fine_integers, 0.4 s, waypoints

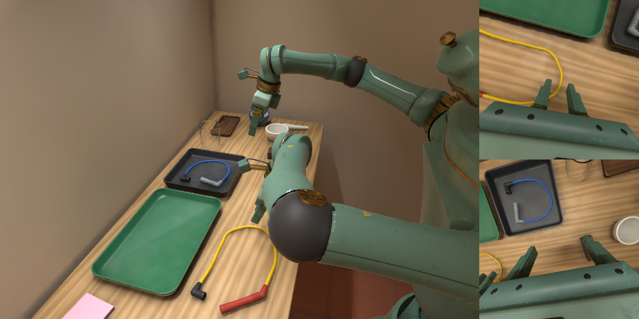R 628 -267 169, 24 -2 -97, 0 -100 2, 90. L 549 14 62, 34 0 -94, 0 -100 0, 30. Camera 411 604 617, 25 -80 -54, -96 -29 -1
62821,-26652,16851,30957,4,3813,9024,54881,1410,6238,-30897,-49,-5444,3003

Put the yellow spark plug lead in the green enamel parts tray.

62255,-26818,17251,31026,-19,3665,9024,55249,904,3438,-30923,-12,-5502,3031
